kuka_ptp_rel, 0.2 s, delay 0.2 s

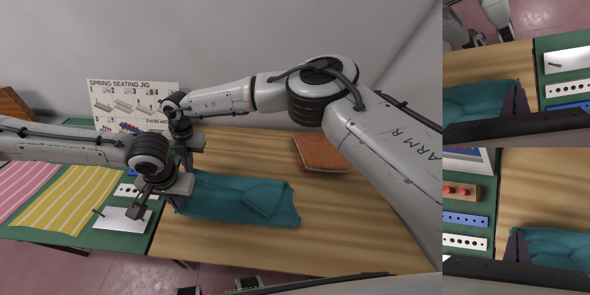R joints 99 -7 -116 62 -65 70 75, 489 71 827, -4 4 -100, -23 -97 -3, 3. L joints 98 31 -109 122 85 -74 78, 358 100 826, 6 2 -100, 23 97 3, 5. Torso joints 312. Base. Head -7 46. Camera 150 -10 1282, 69 -8 -72, -12 -99 0

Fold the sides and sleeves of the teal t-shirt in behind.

R: PTP_REL {A1 0.18, A2 -0.17, A3 -0.03, A4 -0.05, A5 -0.04, A6 0.15, A7 0.12}
R: GRIP(1.3)
L: PTP_REL {A1 0.14, A2 -0.32, A3 0.01, A4 -0.06, A5 0.12, A6 -0.41, A7 0.22}
L: GRIP(2.8)
